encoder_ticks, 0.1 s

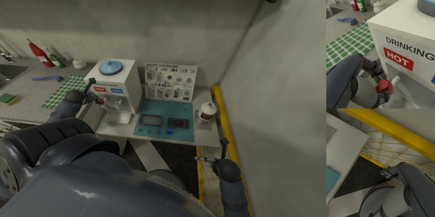R joints -14 14 -27 129 -2 -96 104, 326 -104 120, 6 58 -81, 36 -77 -53, 96, tips 15 -12 123, 21 106 124, 4 106 125, -13 107 122, -28 104 102. L joints -39 37 45 118 23 -69 79, 322 611 233, 40 -5 -92, -14 -99 -1, 24, tips 15 -25 124, 23 -65 126, 6 -64 125, -11 -43 56, -22 -42 51. Torso joints 782. Base. Head 28 54. Camera 115 35 763, 52 28 -81, 47 -88 0
1884,2206,1744,3513,2026,952,3235,96,15,-12,123,21,106,124,4,106,125,-13,107,122,-28,104,102,1610,2465,2565,3393,2309,1267,2947,24,15,-25,124,23,-65,126,6,-64,125,-11,-43,56,-22,-42,51,782,0,0,2048,2367,2664

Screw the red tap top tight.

1884,2206,1745,3513,2027,953,3235,96,15,-12,123,21,106,124,4,106,125,-13,107,122,-28,104,102,1629,2457,2545,3409,2248,1233,2993,54,15,-9,124,23,-83,125,6,-82,125,-11,-41,59,-22,-40,54,782,0,0,2048,2366,2663
